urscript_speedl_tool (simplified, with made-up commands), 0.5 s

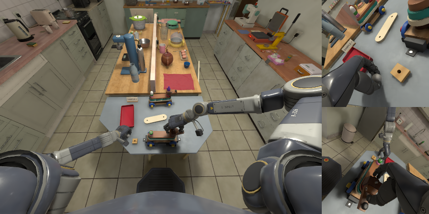R 80 619 263, 0 100 0, -100 0 -5, 57, tips 15 11 125, 24 82 125, 7 83 125, -10 40 66, -22 39 59. L -245 773 291, 0 100 0, -33 0 -94, 17, tips 15 -30 124, 23 -61 125, 6 -62 125, -11 -43 56, -22 -42 51. Base. Head 0 54. Camera 788, 0 81 58, 100 0 0

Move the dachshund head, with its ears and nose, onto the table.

right: speedl(in_tool([0.000, 0.000, 0.001, 0.00, 0.00, 0.02]), a=5)
right: rq_move(169)
right: set_thumb([0.000, 0.010, 0.000])
right: set_index([-0.001, -0.012, 0.000])
right: set_middle([0.000, -0.012, 0.000])
right: set_ring([0.000, 0.000, 0.000])
right: set_little([0.000, 0.000, 0.000])
left: speedl(in_tool([0.000, 0.001, -0.006, 0.00, 0.00, 0.00]), a=5)
left: rq_move(188)
left: set_thumb([-0.003, 0.038, 0.007])
left: set_index([0.003, -0.021, 0.004])
left: set_middle([0.000, -0.023, 0.004])
left: set_ring([0.000, 0.000, 0.000])
left: set_little([0.000, 0.000, 0.000])
set_base([0.000, 0.000, 0.000])
set_head([0.00, 0.00])
